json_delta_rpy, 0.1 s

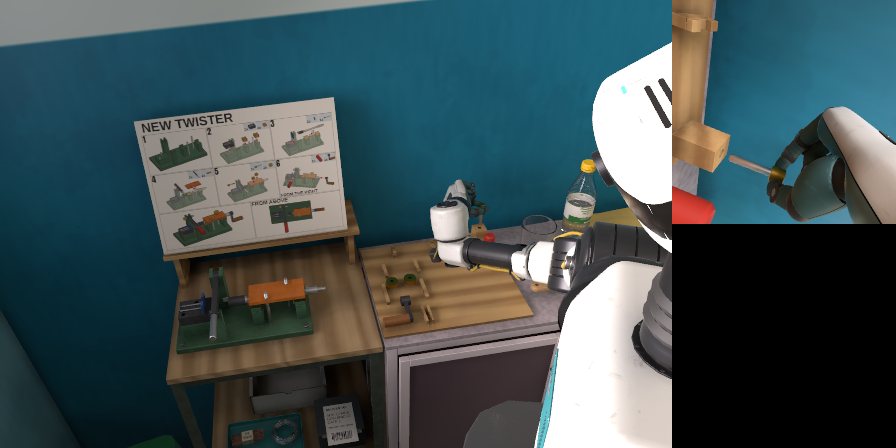R 254 -805 122, -60 -70 -39, 76 -65 0, 3, tips 15 33 124, 16 58 125, 7 45 63, -10 42 56, -22 42 51. Base. Camera 101 347 911, 34 -73 -59, -92 -38 -7

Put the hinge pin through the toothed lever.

{"arm": {"grip": 0.00}}
